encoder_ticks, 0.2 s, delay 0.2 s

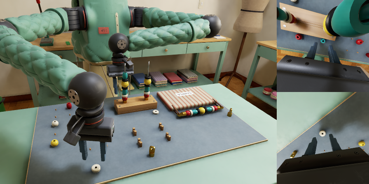R joints 94 37 -99 66 -85 85 -122, 990 -331 68, 0 0 -100, -48 -88 0, 42. L joints 94 19 -95 111 -99 84 -93, 660 -123 70, 18 -2 -98, -11 -99 0, 37. Torso joints 567. Camera 1409 -410 500, -79 39 -48, 43 90 4
3118,2468,926,2803,1083,3015,655,42,3115,2262,962,3315,917,3002,988,37,567

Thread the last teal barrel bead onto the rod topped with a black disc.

3118,2466,926,2801,1082,3015,657,42,3114,2262,961,3314,916,3002,987,37,567
